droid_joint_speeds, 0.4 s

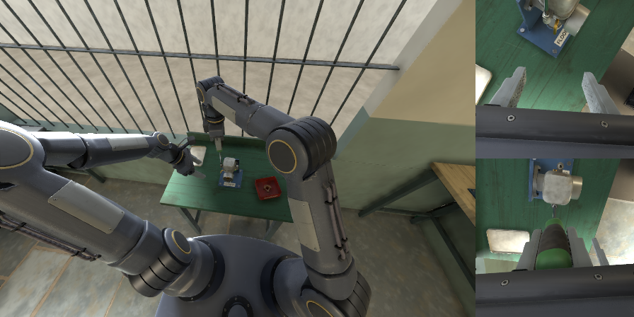R joints -49 57 -8 54 -8 84 121, 468 156 1069, 0 0 -100, -97 -25 0, 29. L joints 46 14 32 120 4 36 -82, 404 234 964, 24 -44 -87, -87 -49 0, 70. Torso joints 528. Base. Head 9 52. Camera 47 14 1535, 61 9 -79, 15 -99 0

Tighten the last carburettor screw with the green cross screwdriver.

[0.06, -0.02, 0.20, -0.24, -0.14, 0.27, -0.97, 0.83, 0.00, 0.00, 0.00, 0.00, 0.00, 0.00, 0.00, 0.36, 0.000, 0.000, 0.000, 0.000, 0.00, 0.00]
